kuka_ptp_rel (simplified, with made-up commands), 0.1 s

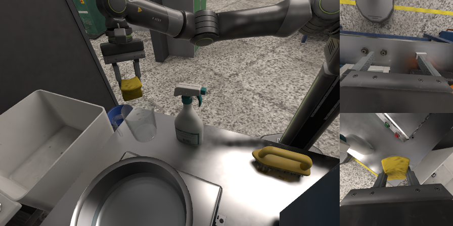R joints 50 77 46 -118 110 -79, 482 -709 272, 24 7 -97, 72 -68 13, 43. L joints 13 146 130 -35 69 -155, 310 320 340, 0 0 -100, 0 100 0, 110. Torso joints 706. Camera 810 -385 575, -60 -37 -72, -41 90 -12

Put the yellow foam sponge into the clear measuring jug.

R: PTP_REL {A1 1.83, A2 -0.59, A3 -3.84, A4 -1.96, A5 -0.35, A6 -0.47}
R: GRIP(41.3)
